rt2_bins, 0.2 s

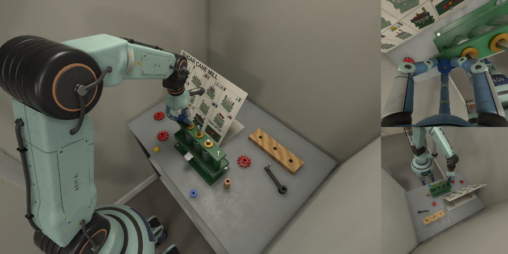R 438 184 1044, 1 1 -100, -83 -56 -1, 29, tips 0 -24 146, 20 11 146, -18 11 146. Base. Camera 193 -245 1659, 32 48 -82, 77 -63 -7

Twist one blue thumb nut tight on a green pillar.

0 128 128 128 128 128 144 202 128 128 128 128 128 128 128 128 128 128 128 128
